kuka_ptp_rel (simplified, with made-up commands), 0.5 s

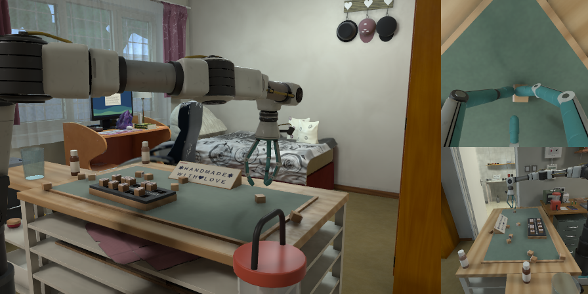R joints 88 33 -99 31 -80 83 -19, 718 -365 74, 0 3 -100, -96 -28 0, 26, tips 0 -6 199, 5 4 199, -39 22 199. Torso joints 487. Base. Camera -362 -863 398, 84 52 -17, 53 -85 0

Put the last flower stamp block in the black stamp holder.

PTP_REL {A1 -0.40, A2 -0.93, A3 -0.19, A4 -2.55, A5 -0.29, A6 -0.32, A7 -1.40}
GRIP(25.3)
